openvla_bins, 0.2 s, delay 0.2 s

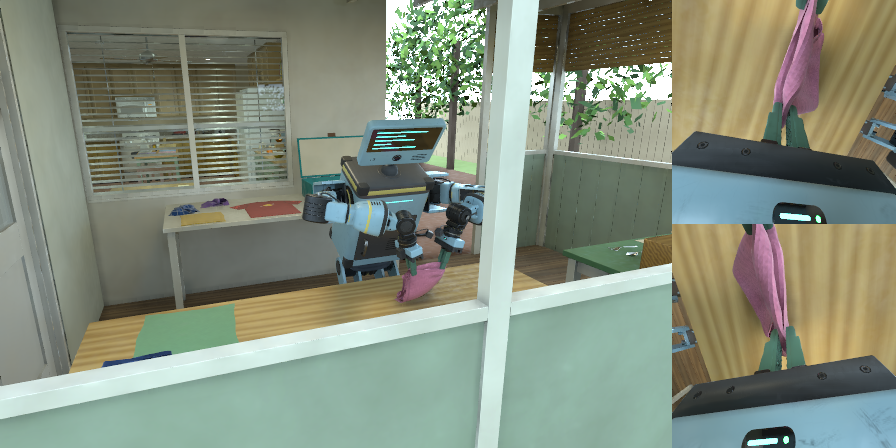R 283 176 1640, 21 87 44, 41 33 -85, 8. L 402 157 1690, -25 94 23, -42 -32 85, 8. Base. Camera 1547, -2 -96 -26

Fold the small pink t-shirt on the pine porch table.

129 115 121 124 132 128 18 129 115 120 125 132 127 17 128 128 128
